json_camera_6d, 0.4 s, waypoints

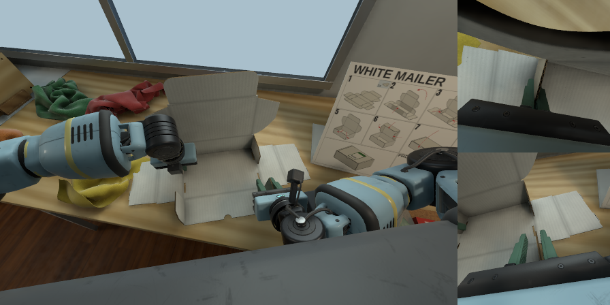R 102 85 498, -12 -31 94, 99 -11 8, 26. L -146 46 565, -3 38 93, 99 -12 8, 2. Base. Camera 1282, 0 -58 -81
{"right": {"position": [0.102, 0.085, 0.498], "rotation": [-0.082, -0.945, -0.317, 0.990, -0.114, 0.085], "gripper": 0.026}, "left": {"position": [-0.146, 0.046, 0.565], "rotation": [-0.139, -0.920, 0.368, 0.990, -0.117, 0.081], "gripper": 0.002}, "base": [0.000, 0.000, 0.000]}

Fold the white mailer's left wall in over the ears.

{"right": {"position": [0.104, 0.103, 0.504], "rotation": [-0.080, -0.934, -0.348, 0.990, -0.116, 0.085], "gripper": 0.026}, "left": {"position": [-0.146, 0.052, 0.572], "rotation": [-0.139, -0.920, 0.365, 0.990, -0.118, 0.080], "gripper": 0.000}, "base": [0.000, 0.000, 0.000]}
